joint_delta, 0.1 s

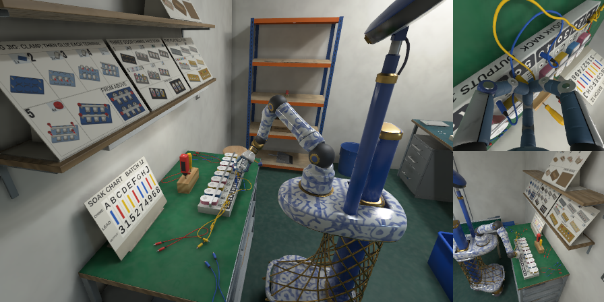R joints 40 54 -13 100 69 63 -143, 481 -224 79, 48 54 -69, 55 43 72, 0, tips 0 -7 131, 8 3 135, -8 3 135. Torso joints 589. Base. Camera 251 1033 837, 21 -88 -43, -97 -23 0

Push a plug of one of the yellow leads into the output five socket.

R499498499502498498502499t500503498i486493490m514494489 B500500500
